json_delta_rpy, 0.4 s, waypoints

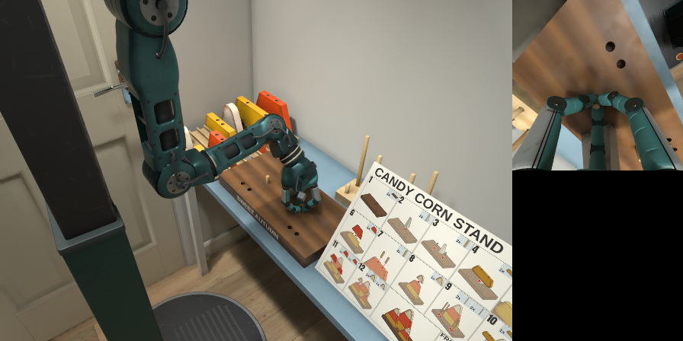R 373 -56 58, 8 -6 -99, -47 88 -9, 5, tips 0 -12 150, 8 5 150, -10 6 151. Base. Camera -94 -629 780, 39 67 -63, 86 -51 -2

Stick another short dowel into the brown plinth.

{"arm": {"position": {"x": 1.9, "y": -0.5, "z": -0.1}, "rotation": {"roll": 0.0, "pitch": 0.3, "yaw": 0.0}, "grip": 0.05, "thumb": {"thumb_x": 0.0, "thumb_y": -1.2, "thumb_z": 0.1}, "index": {"index_x": 1.8, "index_y": 0.5, "index_z": 0.5}, "middle": {"middle_x": -1.6, "middle_y": 0.9, "middle_z": 0.5}}, "base": {"forward": -0.1, "left": 0.0, "turn_left": 0.0}}
